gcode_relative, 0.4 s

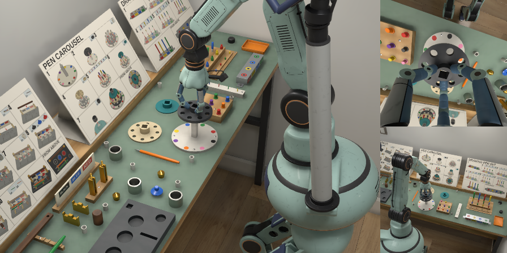R 318 -112 135, 0 0 -100, 40 92 0, 28, tips 0 -22 146, 19 12 146, -18 11 146. Base. Camera -34 1311 1187, 20 -77 -61, -97 -25 0

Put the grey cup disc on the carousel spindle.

G91 G1 X0.9 Y0.8 Z-8.3 A-0.6 B0.4 C0.0 S13.8
